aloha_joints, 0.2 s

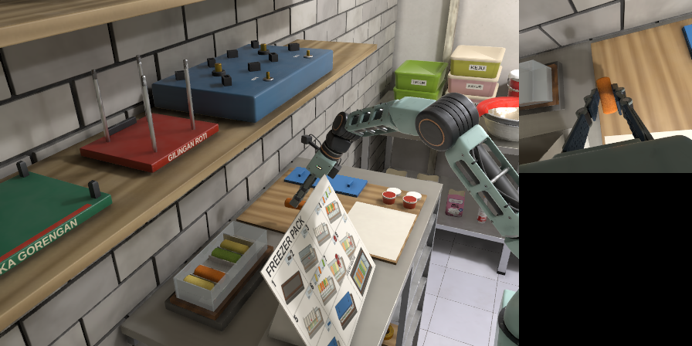R joints 6 38 -29 82 49 47 -60, 676 -214 115, 49 9 -87, 9 -99 -5, 30. Torso joints 340. Base. Camera 168 881 825, 45 -77 -46, -87 -48 -5
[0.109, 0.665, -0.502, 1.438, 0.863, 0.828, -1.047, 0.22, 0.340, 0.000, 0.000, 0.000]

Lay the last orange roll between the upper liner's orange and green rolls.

[0.032, 0.720, -0.533, 1.327, 0.856, 0.856, -0.936, 0.00, 0.340, 0.000, 0.000, 0.000]
